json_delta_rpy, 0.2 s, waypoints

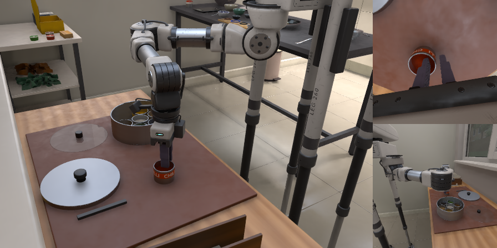R 610 151 52, 0 0 -100, -59 -81 0, 20. Base. Camera 857 804 534, -37 -80 -48, -91 41 1

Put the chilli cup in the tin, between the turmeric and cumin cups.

{"arm": {"position": {"x": 0.0, "y": -0.3, "z": -0.1}, "grip": 0.00}}
